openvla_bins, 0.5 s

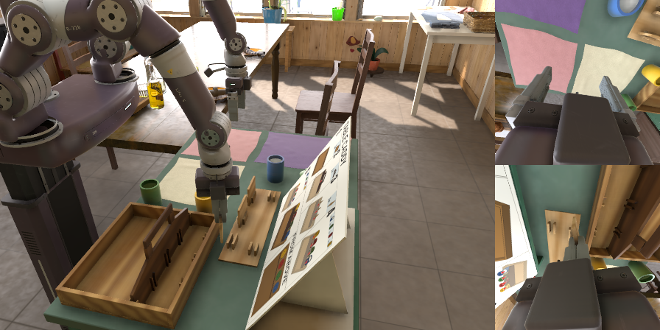R -64 119 885, 2 85 52, -100 5 -4, 5. L -33 -179 1239, 2 85 52, -21 51 -83, 94. Base. Camera 1538, -2 -85 -52

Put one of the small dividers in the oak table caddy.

110 141 104 126 67 91 0 128 128 128 128 128 128 255 128 128 128
